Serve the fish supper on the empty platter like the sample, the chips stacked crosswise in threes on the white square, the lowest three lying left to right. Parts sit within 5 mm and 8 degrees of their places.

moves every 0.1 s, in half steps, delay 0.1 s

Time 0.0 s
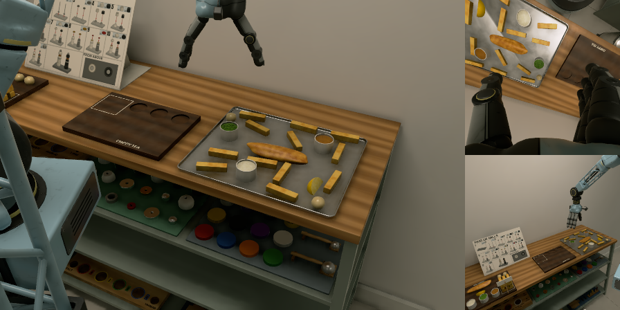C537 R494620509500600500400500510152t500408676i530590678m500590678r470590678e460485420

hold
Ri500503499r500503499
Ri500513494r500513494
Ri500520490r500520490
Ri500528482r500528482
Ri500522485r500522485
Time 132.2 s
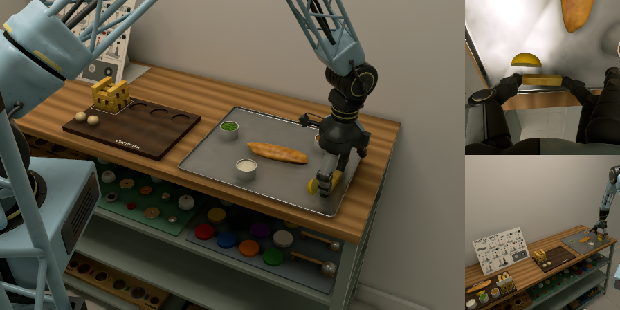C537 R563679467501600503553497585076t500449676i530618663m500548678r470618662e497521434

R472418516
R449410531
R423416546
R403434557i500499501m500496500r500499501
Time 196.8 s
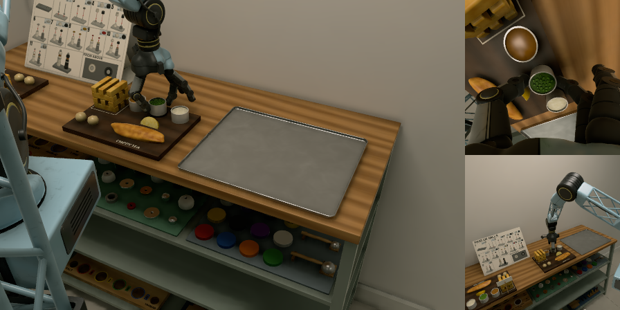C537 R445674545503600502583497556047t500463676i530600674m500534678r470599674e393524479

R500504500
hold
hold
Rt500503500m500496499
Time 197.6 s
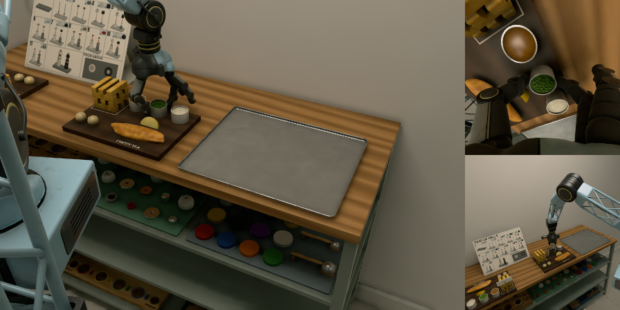C537 R446676545503600502583497556049t500463676i530600674m500536679r470599674e393525479

R500498500m500501500
R502484499t500495500i500502499m500505500r500502499
R502468499i500513492m500504500r500513493
R500452500i500516490r500519489
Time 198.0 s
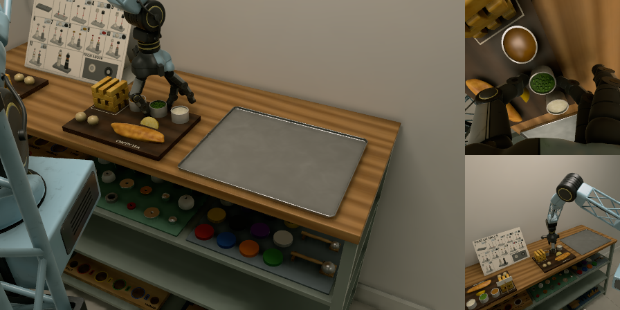C537 R446675545503600502583497556053t500461676i530601674m500537678r470600674e393524479

R500446500i500516489r500519488
R500450500i500513490r500512490e487476480
R500458500i500509493r500507494
R500478500i500506495r500505496
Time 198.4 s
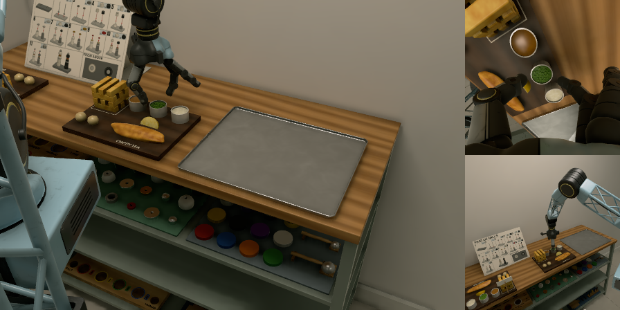C537 R446665545503600502583496556059t500458676i530618662m500540678r470619662e392519475

hold
R500500500i500501499r500501499
Ri500502498
Ri500503497
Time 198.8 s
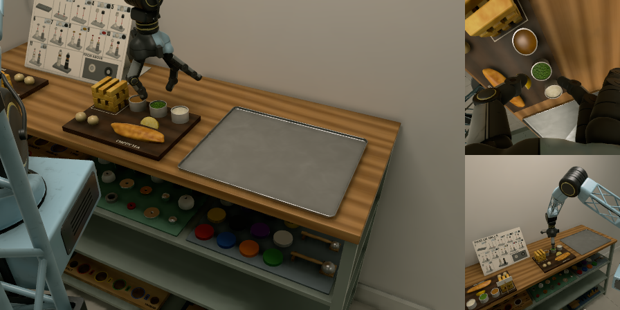C537 R446662545503600502583497556059t500458676i530622659m500540678r470624658e391518474

R502490499t500497500m500503500r500503497
R502472499t500493500i500503497m500507500r500503497
R510448493t500490500i500504496m500510500
R522428483t500488500m500512500
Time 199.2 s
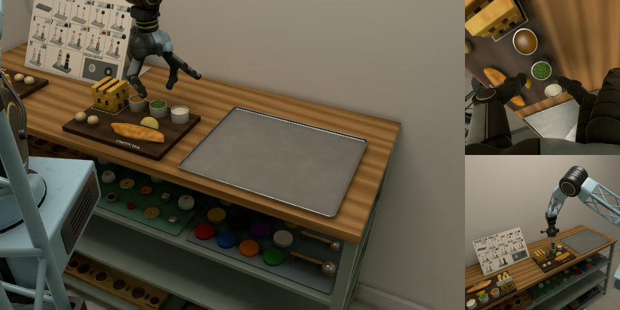C537 R446660545503600502583497556063t500456676i530622660m500542678r470622659e391516473

R548422468t500488500m500512500
R573432452498500501500t500488500m500512500r500504496
R593452441e546464475
R603470434e553472482
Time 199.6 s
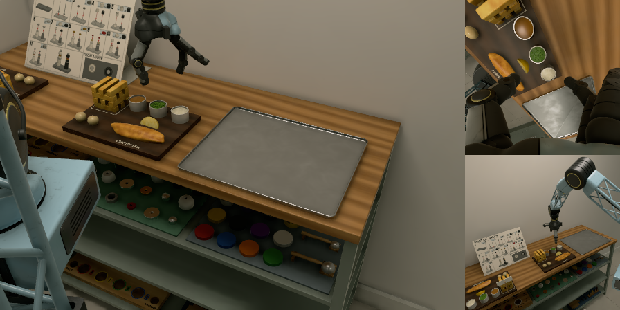C537 R454646539503600502583496556090t500443676i530622659m500556679r470622659e395507466

R604482432498500501500e557480489
R605492431497500502500e564486491
R607498430e566492495
R605502431498500501500e566496495
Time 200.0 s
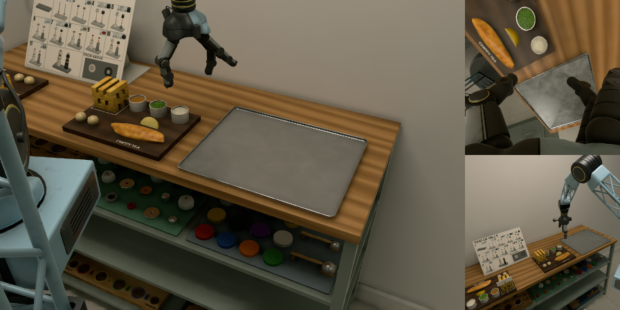C537 R475641526501600501583498556099t500438676i530622659m500561678r470622659e407502463

R601504431498502501500e564498496
R595508437e564504499
R581516449498500501500e554508502
R558526461e543514507
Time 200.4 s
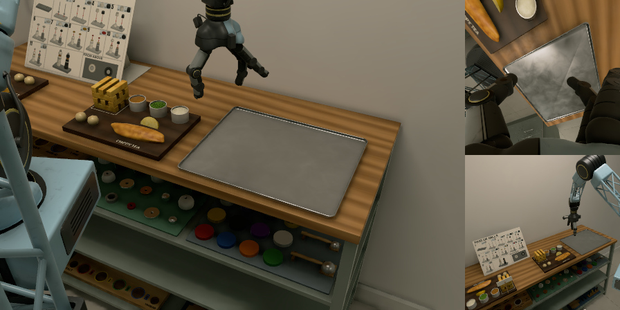C537 R495642512500600500583500555099t500438676i530622659m500561678r470622659e420501461

R532524476e527512508
R513514491e511506505
Re501502502
hold
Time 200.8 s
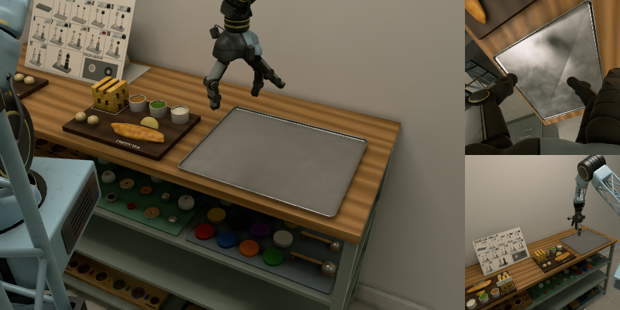C537 R503646507500600500583500556099t500438676i530622659m500561678r470622659e427503463

hold
hold
hold
hold
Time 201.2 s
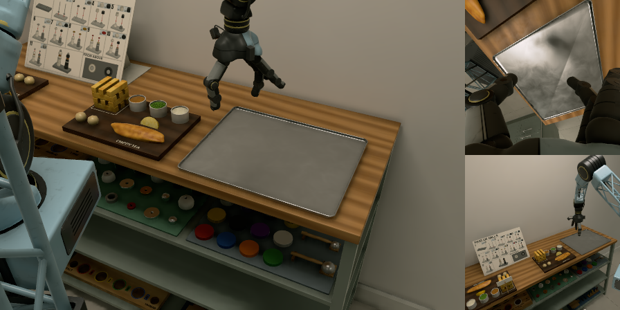C537 R503646507500600500583500556099t500438676i530622659m500561678r470622659e426504463

hold
hold
hold
hold
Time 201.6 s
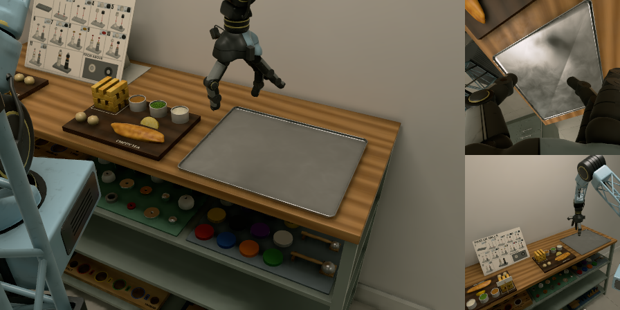C537 R503646507500600500583500556099t500438676i530622659m500561678r470622659e426504463

done
